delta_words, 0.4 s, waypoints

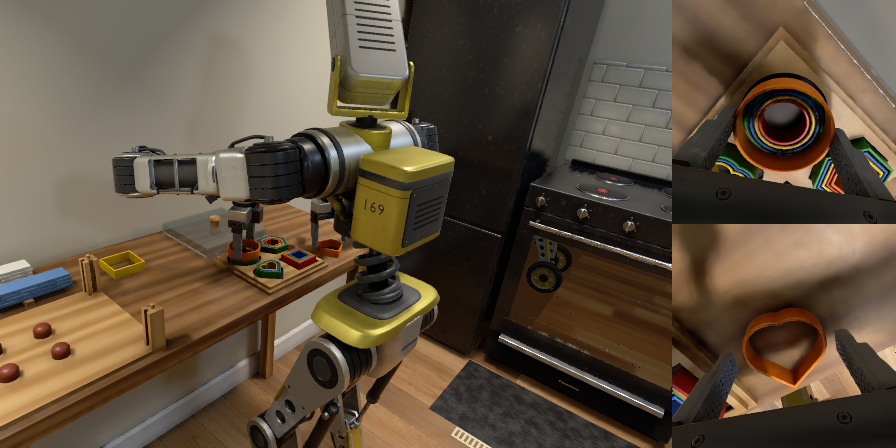R 38 551 1173, 6 100 -8, 85 -1 53, 90. L -190 535 1051, 0 100 0, 15 0 99, 84. Base. Camera 588, 4 39 92, 100 -10 0

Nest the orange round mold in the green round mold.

R down 12 tipleft 1 L right 1 down 19 tipaway 1 close 4 B500500500
